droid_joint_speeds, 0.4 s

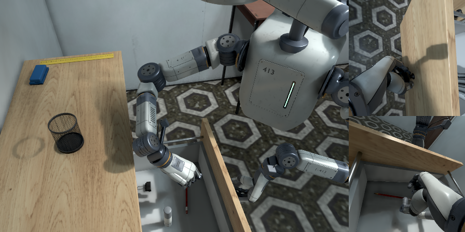R joints 65 47 -78 85 111 -79 -72, 385 -144 104, -16 -6 -99, -28 96 -1, 17, tips 17 24 106, 17 70 108, 6 43 74, -10 40 66, -22 39 60. L joints 15 42 -59 133 17 -68 149, 328 -5 84, 18 -86 -47, -50 -49 71, 20, tips 17 -28 124, 22 -63 126, 3 -64 126, -12 -56 122, -28 -58 109. Torso joints 390. Camera 830 117 909, -59 -40 -71, -56 83 0

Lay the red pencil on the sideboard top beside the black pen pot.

[-0.17, -0.35, -0.14, -0.49, -0.08, -0.09, -0.64, 0.82, 0.000, 0.000, 0.000, 0.000, 0.000, 0.000, 0.000, 0.000, 0.000, 0.000, 0.000, 0.000, 0.000, 0.000, 0.000, 0.00, 0.00, 0.00, 0.01, 0.01, -0.01, 0.00, 0.94, 0.000, 0.000, 0.000, 0.000, 0.000, 0.000, 0.000, 0.000, 0.000, 0.000, 0.000, 0.000, 0.000, 0.000, 0.000, -0.003]
